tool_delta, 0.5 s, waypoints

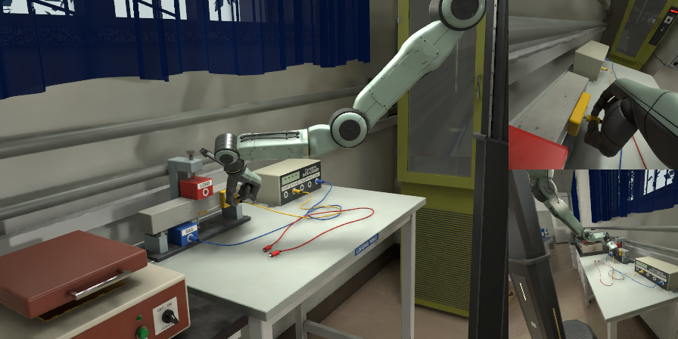R -81 448 1518, -25 94 23, 66 0 75, 1, tips 22 41 128, 25 67 130, 8 54 75, -13 52 67. Base. Camera 1387, -1 22 98, 100 6 0

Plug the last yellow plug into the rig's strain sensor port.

R509499503500500500499t505526485i505475482m500500501r500500500 B500500500
